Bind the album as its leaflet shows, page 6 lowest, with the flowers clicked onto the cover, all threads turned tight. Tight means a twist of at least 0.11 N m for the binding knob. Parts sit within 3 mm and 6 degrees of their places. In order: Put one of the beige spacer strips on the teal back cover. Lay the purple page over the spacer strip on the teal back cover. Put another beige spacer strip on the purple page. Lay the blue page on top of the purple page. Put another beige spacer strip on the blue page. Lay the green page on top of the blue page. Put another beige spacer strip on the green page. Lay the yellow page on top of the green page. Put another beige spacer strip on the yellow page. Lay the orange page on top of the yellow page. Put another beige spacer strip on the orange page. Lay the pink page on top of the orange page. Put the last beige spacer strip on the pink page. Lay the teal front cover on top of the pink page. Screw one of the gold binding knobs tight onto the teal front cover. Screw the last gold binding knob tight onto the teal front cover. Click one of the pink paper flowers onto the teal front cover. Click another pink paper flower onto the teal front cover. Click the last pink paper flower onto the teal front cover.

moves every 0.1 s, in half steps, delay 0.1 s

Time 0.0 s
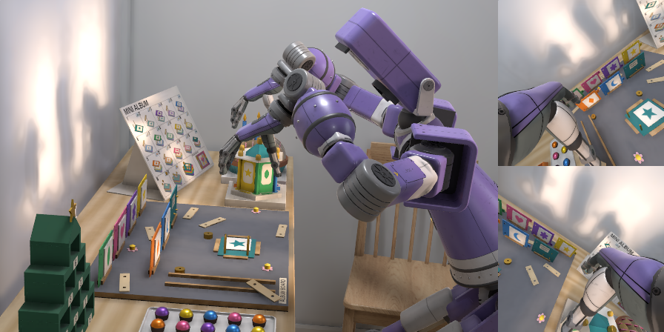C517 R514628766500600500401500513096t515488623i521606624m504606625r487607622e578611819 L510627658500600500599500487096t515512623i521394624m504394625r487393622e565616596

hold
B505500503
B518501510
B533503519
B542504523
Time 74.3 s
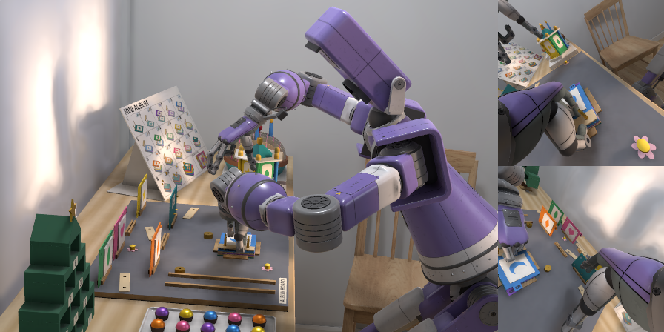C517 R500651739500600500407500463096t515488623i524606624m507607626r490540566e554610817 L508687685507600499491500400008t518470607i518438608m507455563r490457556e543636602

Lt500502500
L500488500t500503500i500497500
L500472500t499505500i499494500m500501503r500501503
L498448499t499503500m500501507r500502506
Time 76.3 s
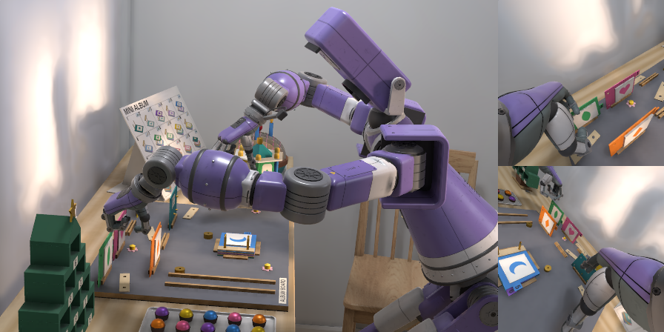C517 R500652739500600500407500463096t515488623i524606624m507607626r490540566e554610817 L442662641507596528598499480016t517475606i517431608m507457574r490459566e535623608

L445502464501464496500
L465518478501476498500
L482530491
L492524498498496501500
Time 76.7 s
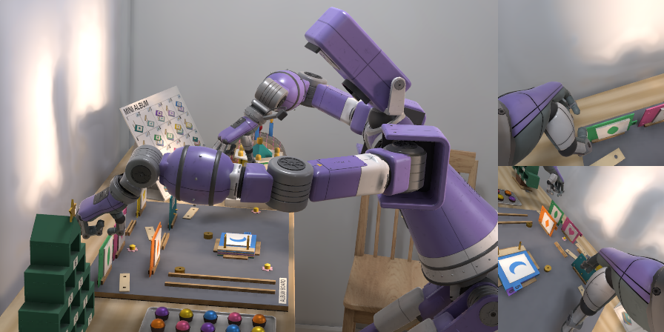C517 R500651739500600500407500463096t515488623i524606624m507607626r490540566e554610817 L430663633502595531600496506016t517475606i517431608m507457574r490459566e528622619

hold
L500502500500500500500
hold
hold
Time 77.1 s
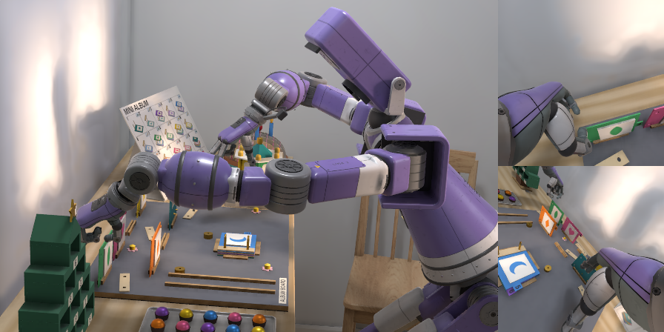C517 R500651739500600500407500463096t515488623i524606624m507607626r490540566e554610817 L429666633501595531600496508016t517475606i517431608m507457574r490459566e527623619

L501512502t500498500i500503499
L505524504t501495501i501505500
L504530501t501496500i501505500
L500526500t500497500i500504500
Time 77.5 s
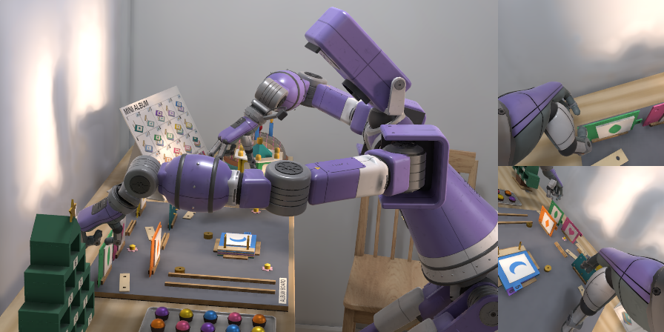C517 R500651739500600500407500463096t515488623i524606624m507607626r490540566e554610817 L430668634502595531600496507013t517473606i517434608m507457574r490459566e528625619

L500520500t500498500i500502500
L500516500
L500510500t500501499i500503499
Lt500500499i500501500
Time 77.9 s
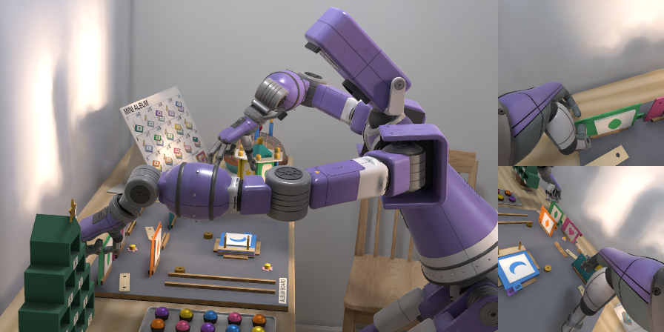C517 R500651739500600500407500463096t515488623i524606624m507607626r490540566e554610817 L430673633502595531600496507007t518469607i518437608m507457574r490459566e528627619

Lt500499499i500502499
Lt500499500i500499500
Lt500499501i500503500
Lt500496501i500504501
hold
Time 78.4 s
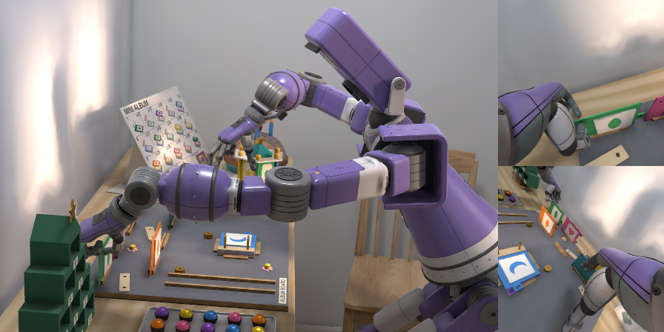C517 R500651739500600500407500463096t515488623i524606624m507607626r490540566e554610817 L430674634502595531600496507005t517469606i518440608m507457574r490459566e528627619

Lt500496500i501505500
Lt500497500i501506500
hold
Lt500498500i500504500
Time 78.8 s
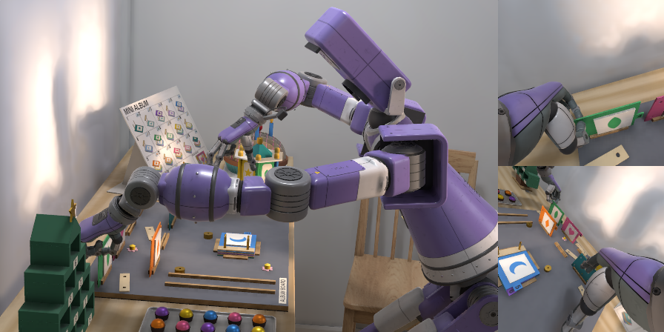C517 R500651739500600500407500463096t515488623i524606624m507607626r490540566e554610817 L430674634502595531600496507000t518464607i519446608m507457574r490459566e528627619

Lt500497499
Lt500502499i500501499
Lt501495496i502507495m500500499r500500499
Lt502488492i503513490m500500497r500500497
Lt502483490i503516489
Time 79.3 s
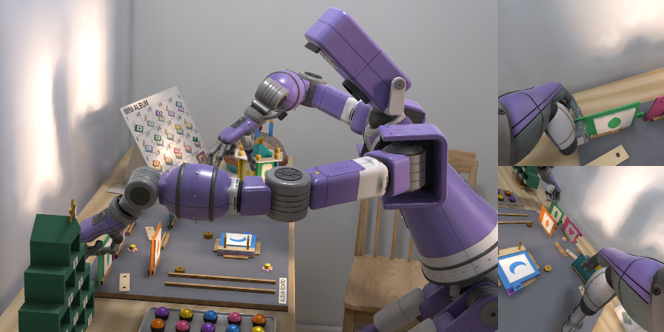C517 R500651739500600500407500463096t515488623i524606624m507607626r490540566e554610817 L430674633502595531600496507000t518463605i520450607m507457573r490459565e528627619

R499498498499500502500 L500498500i502515489m500500497r500500497
R490488476500496508500e485490486 L500488500t502483490i503516489m500500497r500500497
R479476449503492519500e467482470 L500474500t503483490m500500497
R469462425505490528500e452474454 L501452498m500500497r500500497
